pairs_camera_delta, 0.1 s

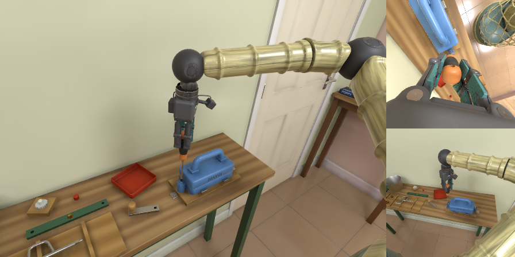R -29 34 713, -8 85 52, -16 51 -85, 33. Base. Camera 1514, 7 -84 -53

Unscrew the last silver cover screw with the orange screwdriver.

position x=+0 y=-3 z=-1 rotation rx=+0.1 ry=+0.4 rz=+0.2 grip=-33 | base forward=+0 left=+0 turn_left=+0.0
